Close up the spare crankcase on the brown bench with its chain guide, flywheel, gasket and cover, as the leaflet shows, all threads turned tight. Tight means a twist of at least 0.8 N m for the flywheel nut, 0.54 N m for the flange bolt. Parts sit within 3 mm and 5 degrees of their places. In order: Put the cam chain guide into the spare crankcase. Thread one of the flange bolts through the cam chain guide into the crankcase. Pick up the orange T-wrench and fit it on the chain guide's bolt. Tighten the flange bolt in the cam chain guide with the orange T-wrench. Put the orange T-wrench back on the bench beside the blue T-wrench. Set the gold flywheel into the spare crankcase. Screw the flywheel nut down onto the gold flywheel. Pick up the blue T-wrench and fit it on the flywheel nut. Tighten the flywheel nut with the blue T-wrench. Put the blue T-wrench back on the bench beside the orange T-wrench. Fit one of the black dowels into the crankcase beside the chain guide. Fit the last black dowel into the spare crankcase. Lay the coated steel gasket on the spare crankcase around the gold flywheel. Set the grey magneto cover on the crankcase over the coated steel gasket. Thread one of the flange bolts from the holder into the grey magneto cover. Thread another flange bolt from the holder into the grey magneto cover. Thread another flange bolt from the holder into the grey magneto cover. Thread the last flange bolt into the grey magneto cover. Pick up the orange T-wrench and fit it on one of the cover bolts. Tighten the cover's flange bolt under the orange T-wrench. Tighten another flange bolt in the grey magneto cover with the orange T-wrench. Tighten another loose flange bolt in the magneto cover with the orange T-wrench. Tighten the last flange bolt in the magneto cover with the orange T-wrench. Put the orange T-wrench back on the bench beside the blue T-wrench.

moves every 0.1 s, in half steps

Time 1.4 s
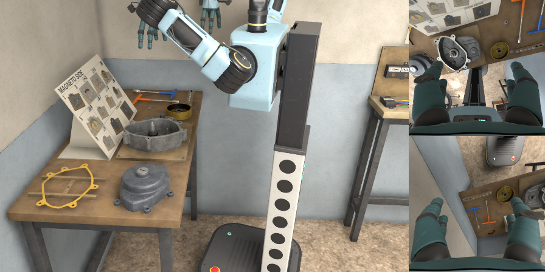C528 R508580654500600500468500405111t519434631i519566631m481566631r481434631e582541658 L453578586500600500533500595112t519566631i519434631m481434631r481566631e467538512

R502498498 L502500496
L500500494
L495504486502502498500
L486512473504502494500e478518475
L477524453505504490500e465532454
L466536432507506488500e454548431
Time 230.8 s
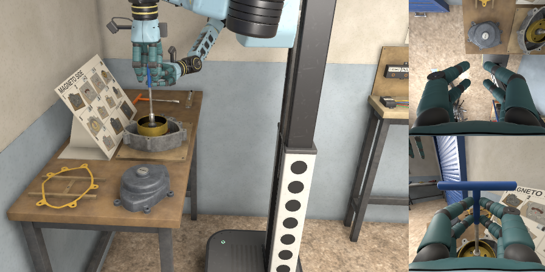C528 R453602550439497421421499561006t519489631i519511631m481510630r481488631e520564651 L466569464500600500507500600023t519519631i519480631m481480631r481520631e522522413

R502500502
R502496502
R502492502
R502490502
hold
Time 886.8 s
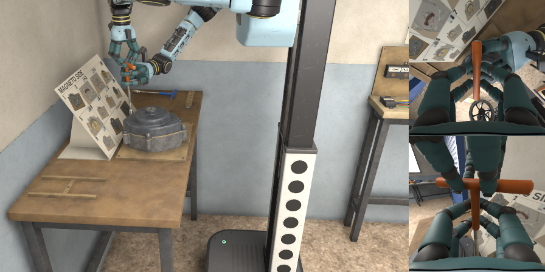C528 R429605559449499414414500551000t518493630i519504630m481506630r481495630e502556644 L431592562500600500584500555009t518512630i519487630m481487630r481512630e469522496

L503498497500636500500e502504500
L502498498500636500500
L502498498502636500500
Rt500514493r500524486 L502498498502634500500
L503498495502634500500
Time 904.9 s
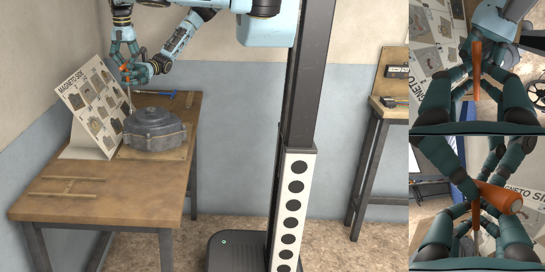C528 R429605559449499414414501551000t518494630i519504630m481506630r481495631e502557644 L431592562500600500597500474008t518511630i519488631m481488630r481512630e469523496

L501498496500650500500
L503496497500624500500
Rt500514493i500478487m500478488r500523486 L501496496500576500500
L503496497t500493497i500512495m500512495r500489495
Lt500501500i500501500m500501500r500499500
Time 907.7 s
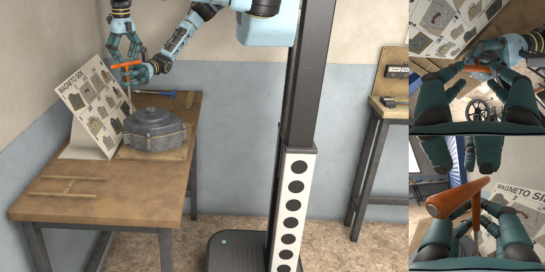C528 R429605559449499414414500551000t518492630i519506631m481508630r481495630e502556644 L431586562500600500567500574041t518528631i519472631m481471631r481528631e469518496

L503498497500356500500
L503498497500358500500
L503498497500358502500e504486507
L503498497500358502500
L503498497500358500500
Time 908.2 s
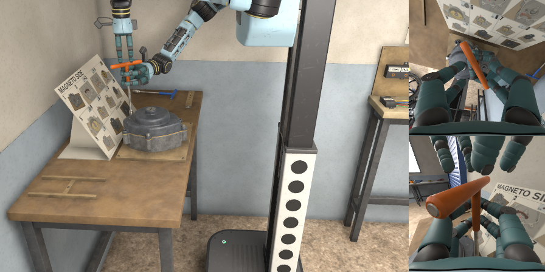C528 R429605559449499414414500551000t518492630i519506631m481508630r481495630e502556644 L431586562500600500469500595041t518528631i519472631m481471631r481528631e469515497

Rt500502500 L503498497500358500500
L501500496500358500500
Ri500496498 L502498498500356500500
L502498498500358500500
Rt500502499 L503498497500358500500
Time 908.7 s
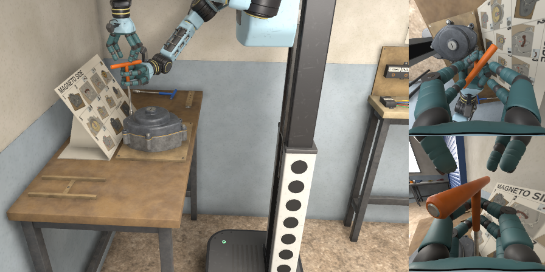C528 R429605559449499414414500551000t518492631i519506630m481508630r481495630e502556644 L431586562500600500402500520041t518528631i519472631m481471631r481528631e470513498

L503498497500358500500e507484515
L503500497500358500500
L503498497500358500500
L503498497500356500500
L503498497500356500500
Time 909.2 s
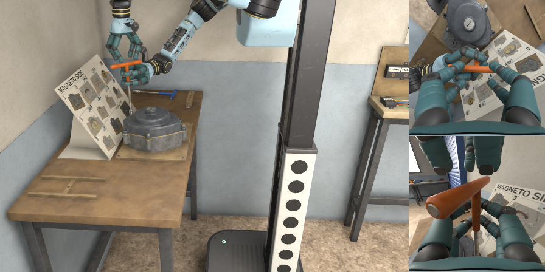C528 R429605559449499414414500551000t518493630i519506630m481508630r481495630e502556644 L431586562500600500433500426041t518528631i519472631m481471631r481528631e472509500

L502498498500358500500
L501498496500358500500
L503498495500384500500
L503500497500428500500
L503498497500468500500
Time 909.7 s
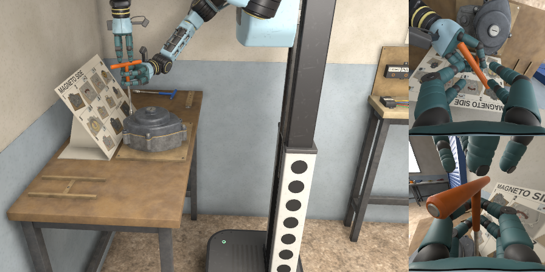C528 R429605559449499414414500551000t518493630i519506630m481508630r481495630e502556644 L431586562501600500518499402041t518528631i519472631m481471631r481528631e473507502

hold
hold
hold
L503510497500488502500
L506518499500480502500
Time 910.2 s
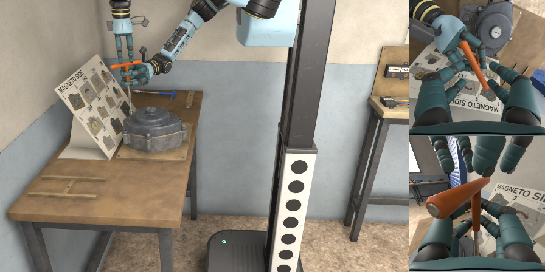C528 R429605559449499414414500551000t518493630i519506630m481508630r481495630e502556644 L431587562500600500525500403041t518528631i519472631m481471631r481528631e473507502

L506526499500480500500
L506526499
L503524497
L503518497t500496500i500505500m500505500r500495500
L503510497
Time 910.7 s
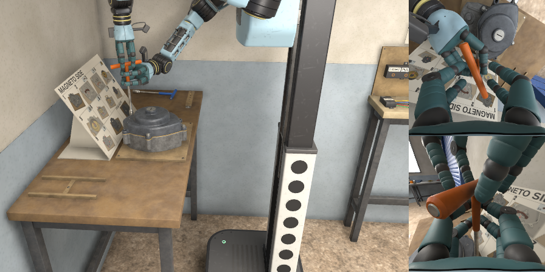C528 R429605559449499414414500551000t518493630i519506630m481508630r481495630e502556644 L431592562501600500532499405037t518526631i519474631m481473631r481526631e473509503

L503504497t500496500i500505500
Lt500496500i500505500m500505500r500495500
Lt500496500i500505500m500505500r500496500
Ri500497498 Lt500496500i500505500r500496500
Lt500496500i500501499m500505500r500495500
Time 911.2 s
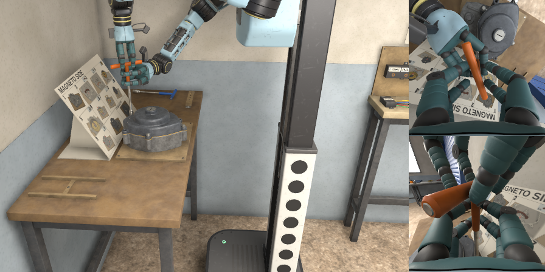C528 R429605559449499414414500551000t518493630i519506630m481508630r481495630e502556644 L431592562501600500532499405024t518520631i519480631m481480631r481521631e473510503

Lt500496500i500500499m500504500
Lt500496500i500499500m500504500r500495500
Lt500496500m500504500r500495500
Lt500496500m500504500r500501500
Lt500496500m500504500r500501500
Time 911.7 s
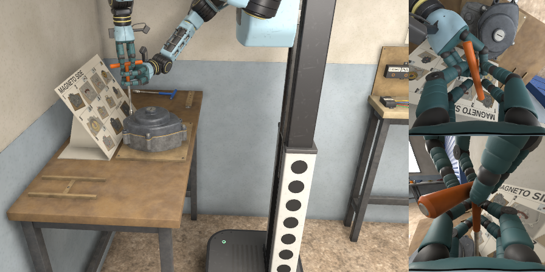C528 R429605559449499414414500551000t518493630i519506630m481508630r481495630e502556644 L431592562501600500532499405020t518515631i519478631m481485631r481516631e473509503

Lt500496501m500504501
Lt500496501m500504501
Lt500496500m500505500
Lt500494500m500506500
Lt500496500i500501500m500502499r500499500
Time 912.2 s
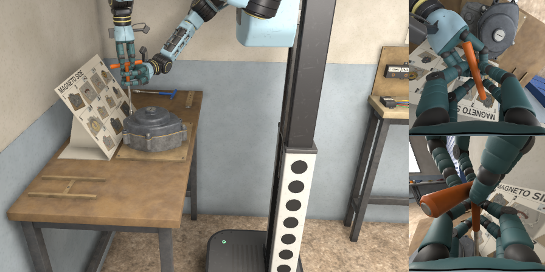C528 R429605559449499414414500551000t518493630i519506630m481508630r481495630e502556644 L431592562501600500532499405013t518508632i519478631m481490632r481519631e473509503

Lt500491496i500515495m500515493r500484494
Lt500484490i500529487m500528483r500470486
Ri500496499 Lt500478485i500537479m500536474r500463477
L503496497500508500500i500535481r500465479
L503496497500548500500i500533481
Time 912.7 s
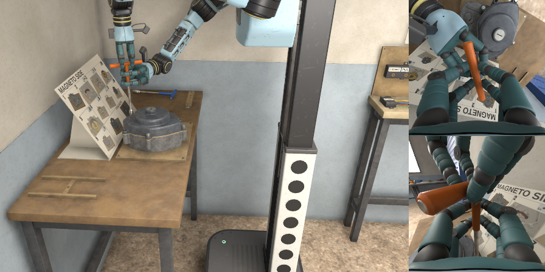C528 R429605559449499414414501551000t518493630i519506630m481508630r481495630e502556644 L431592562501600499529499404008t519506630i519483630m481491631r481515630e473510503

L503496497500594500500
L503496497500630500500r500467479e490526484
L503496495500644500500
L501496496502648500500
L501498496500640500500
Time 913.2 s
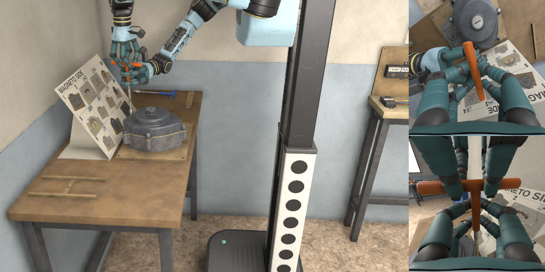C528 R429605559449499414414500551000t518493630i519506631m481508630r481495630e502556644 L431592562500600500439500420007t519506630i519483630m481491631r481515630e471513500

L501498496500600500500
hold
hold
hold
hold
hold
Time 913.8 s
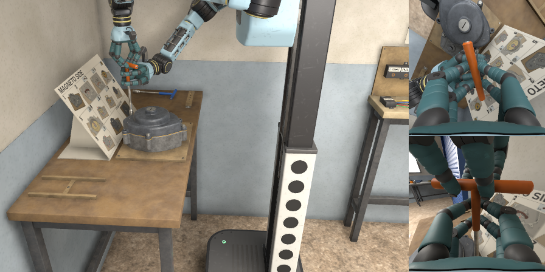C528 R429605559449499414414500551000t518493630i519506631m481508630r481495630e502556644 L431592562500600499417500445007t519506630i519483630m481491631r481515630e470515500

L503496497500534502500
L502496498500566500500
L502498498500592500500
L500498498502594500500
L502498498500568502500
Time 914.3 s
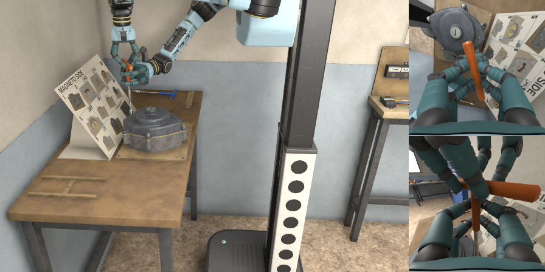C528 R429605559449499414414500551000t518493630i519506631m481508630r481495630e502556644 L431592562500600499401500485007t519506630i519483630m481491631r481515630e470516499

hold
L503496497500512502500t500480488m500536474
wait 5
Rt500501499i500497498
L502494498
hold
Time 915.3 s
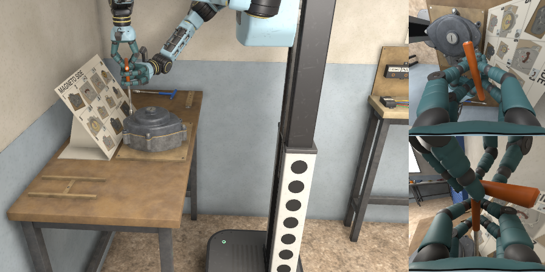C528 R429605559449499414414500551000t518492630i519506630m481508630r481495630e502556644 L431592562500600499400500501007t519506630i519483630m481491631r481515630e470517499

Ri500497499
L503496497
hold
Rt500502500
L503496497500518500500
L503496497500550500500
